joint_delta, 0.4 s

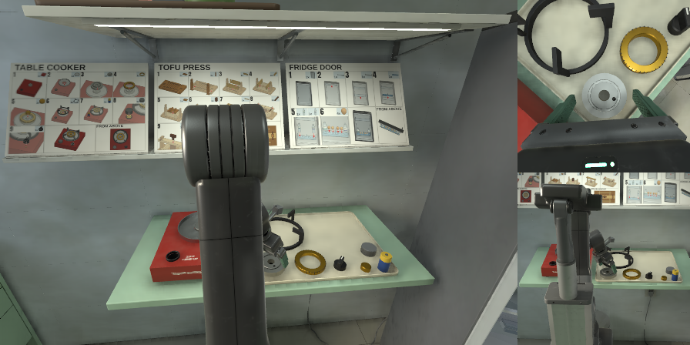R joints -3 28 107 -32 33 73, 525 -97 54, 28 -28 -92, -70 -71 0, 106. Torso joints 402. Base. Head -5 24. Camera -77 -8 618, 91 -8 -41, -9 -100 0

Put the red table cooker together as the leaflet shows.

R504533521449454555500 B500500500
